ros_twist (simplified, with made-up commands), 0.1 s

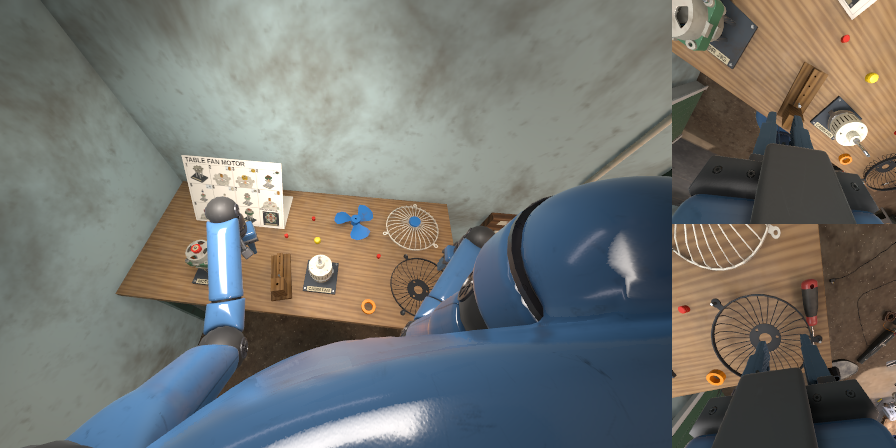R 267 -512 950, 5 -2 -100, -52 -86 -1, 46. L 529 118 1034, 0 0 -100, 5 -100 0, 22. Base. Camera 94 -26 1757, 50 -19 -84, -35 -94 0

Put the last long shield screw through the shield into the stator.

right_twist: {linear: {x: 0.000, y: 0.000, z: 0.000}, angular: {x: 0.00, y: 0.00, z: 0.00}}
right_gripper: {position: 0.046}
left_twist: {linear: {x: 0.000, y: 0.000, z: 0.000}, angular: {x: 0.00, y: 0.00, z: 0.00}}
left_gripper: {position: 0.022}
cmd_vel: {linear: {x: -0.065, y: -0.127}, angular: {z: -0.01}}
